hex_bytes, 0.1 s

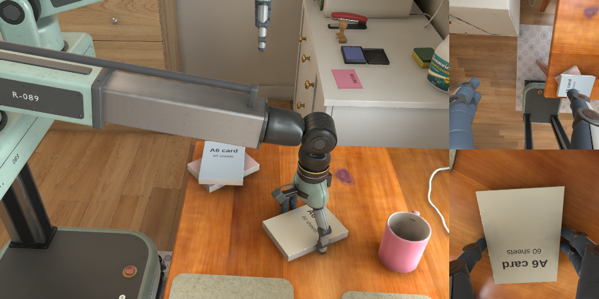R 158 711 642, -1 100 0, -43 -1 90, 110, tips 0 -64 146, 12 63 147, -12 63 147. L 88 464 1080, 0 100 0, -8 0 -100, 126, tips 0 75 145, 12 -74 147, -12 -74 147. Camera 1479, -1 62 79, 100 2 0

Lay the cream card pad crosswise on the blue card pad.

8008008008008008003208008008008007F38018007ED7FE800800800800800800000800800800800800800800800800
